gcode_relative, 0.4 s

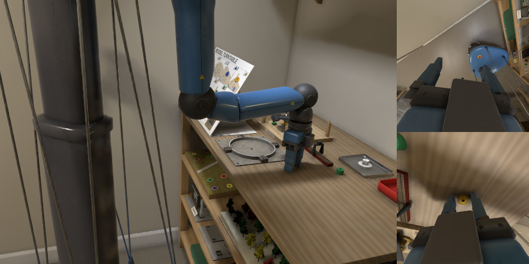R 296 -466 874, 0 0 -100, -95 31 0, 38. L 338 416 974, 0 0 -100, 0 -100 0, 94. Base. Camera -678 -551 1367, 85 36 -39, 40 -92 4

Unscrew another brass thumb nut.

T1 G91 G1 X0.0 Y-0.1 Z6.6
